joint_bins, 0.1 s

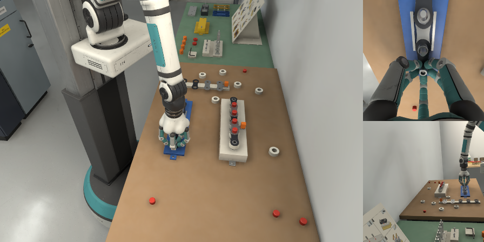R joints 16 37 128 0 14 13, 432 -108 885, 1 0 -100, 87 -49 1, 20, tips 0 -19 146, 16 -6 146, 11 14 146, -11 15 145, -17 -6 146. Torso joints 793. Base. Camera 805 -648 1620, -39 61 -69, 85 53 0

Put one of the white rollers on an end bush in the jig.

128 124 129 128 130 128 34 128 128 128 129 127 129 128 128 128 128 128 129 128 128 128 128 128 128 128
